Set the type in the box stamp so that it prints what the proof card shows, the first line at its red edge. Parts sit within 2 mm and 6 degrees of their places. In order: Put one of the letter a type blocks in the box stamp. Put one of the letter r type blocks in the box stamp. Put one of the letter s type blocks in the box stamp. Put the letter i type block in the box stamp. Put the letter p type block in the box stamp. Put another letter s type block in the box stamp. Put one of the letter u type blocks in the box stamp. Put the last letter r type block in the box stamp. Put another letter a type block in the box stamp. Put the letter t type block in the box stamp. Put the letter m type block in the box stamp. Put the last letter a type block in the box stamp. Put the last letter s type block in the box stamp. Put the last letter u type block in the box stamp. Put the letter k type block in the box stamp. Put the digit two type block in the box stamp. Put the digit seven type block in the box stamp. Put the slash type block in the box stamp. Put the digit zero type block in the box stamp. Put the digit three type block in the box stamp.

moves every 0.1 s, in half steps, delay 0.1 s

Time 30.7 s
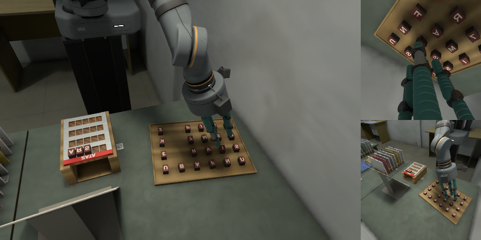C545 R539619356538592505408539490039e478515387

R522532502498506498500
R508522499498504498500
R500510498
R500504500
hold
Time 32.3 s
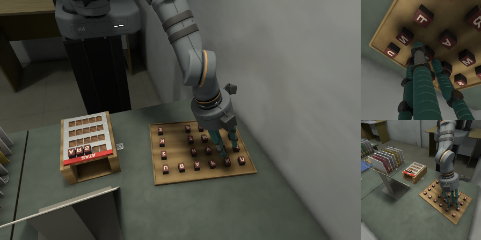C545 R546631357539592503408539495038e484525386

hold
hold
hold
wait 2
R500486500500500500495
R498472500500498500500
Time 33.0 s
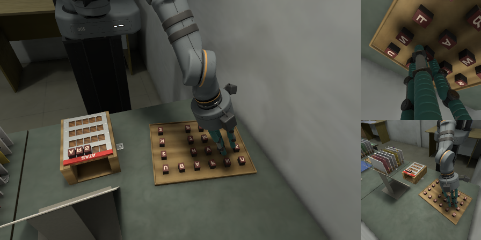C545 R546631357539592503408539495027e484525386

R488454499
R474440495500496500500
R449434492502492500505
R423436488502490500500
R403448482502490500500
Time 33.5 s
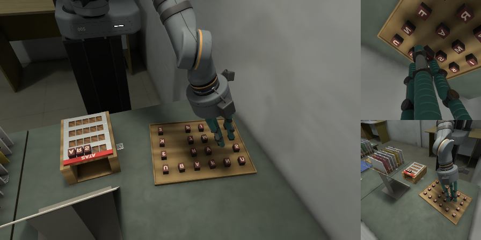C545 R540618356539592504408539492026e478515387

R397458481502492502500
R393468482502492502500
R393476482502490502500
R391480480502490500500
R390484480502490500500
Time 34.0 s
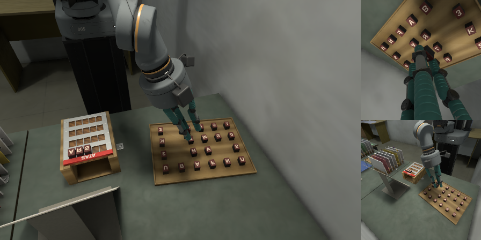C545 R513607350538592507409539485026e459503384

R388488480500490500500
R389490482500492502500
R390494480502492502500
R390498480502490502500
R391502480502490500500
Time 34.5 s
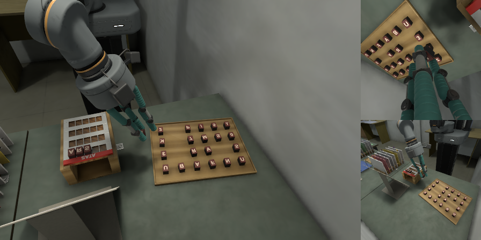C545 R484604344538592510411539477026e439499380

R397506481500492500500
R415510485500492500500
R435514489500492500500
R458516494500494500500
R476514495500494500500
